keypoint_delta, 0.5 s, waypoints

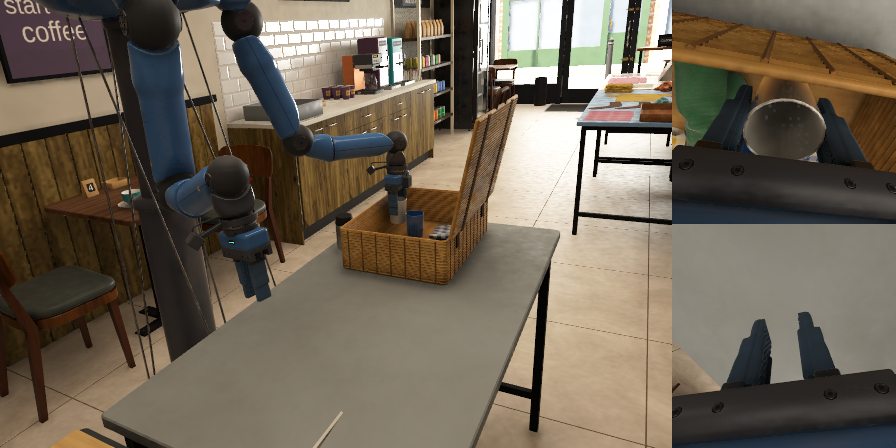R -182 441 867, 12 99 -8, -70 14 70, 29. L 166 559 1638, 0 100 0, 50 0 87, 59. Base. Camera 1451, -3 34 94, 100 7 0

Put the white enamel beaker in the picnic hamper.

R500500500 L500530500499500496503500504 B500500500
